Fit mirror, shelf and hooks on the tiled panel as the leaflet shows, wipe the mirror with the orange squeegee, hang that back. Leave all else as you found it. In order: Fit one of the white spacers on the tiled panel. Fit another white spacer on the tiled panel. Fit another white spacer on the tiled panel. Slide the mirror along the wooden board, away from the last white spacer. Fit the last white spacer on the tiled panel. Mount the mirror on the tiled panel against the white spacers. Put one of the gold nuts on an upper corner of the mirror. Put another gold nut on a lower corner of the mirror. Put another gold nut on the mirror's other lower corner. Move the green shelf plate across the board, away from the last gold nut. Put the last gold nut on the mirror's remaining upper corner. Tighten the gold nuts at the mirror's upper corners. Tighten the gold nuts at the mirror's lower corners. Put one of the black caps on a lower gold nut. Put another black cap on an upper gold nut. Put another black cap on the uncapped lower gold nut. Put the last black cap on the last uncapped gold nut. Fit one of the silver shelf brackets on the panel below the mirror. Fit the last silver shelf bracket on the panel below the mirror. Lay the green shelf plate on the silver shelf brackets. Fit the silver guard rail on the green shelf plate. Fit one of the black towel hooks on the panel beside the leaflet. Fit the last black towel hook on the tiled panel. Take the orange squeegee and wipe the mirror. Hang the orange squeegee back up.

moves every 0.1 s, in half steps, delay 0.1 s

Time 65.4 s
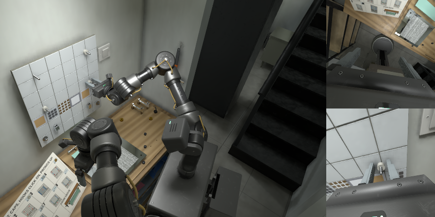C545 R424709502419511557558501582034e521666498 L460697362500600500535500594110e489625297

hold
hold
R500500498
hold
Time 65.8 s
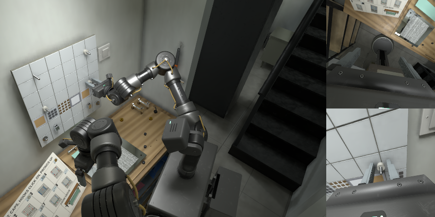C545 R425709502419511557558501582034e521666498 L460697362500600500535500594110e489625297

hold
hold
hold
hold
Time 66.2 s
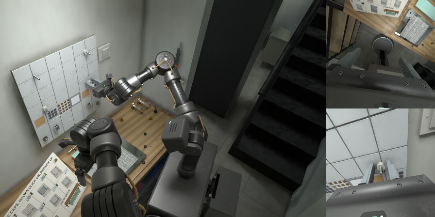C545 R424709502419511557558501582034e521666498 L460697362500600500535500594110e489625297

hold
hold
hold
hold
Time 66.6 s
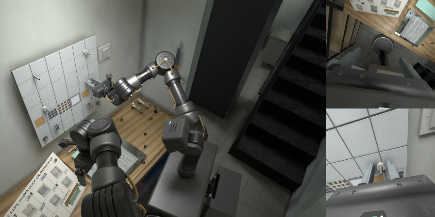C545 R424709502419511557558501582034e521666498 L460697362500600500535500594110e489625297

hold
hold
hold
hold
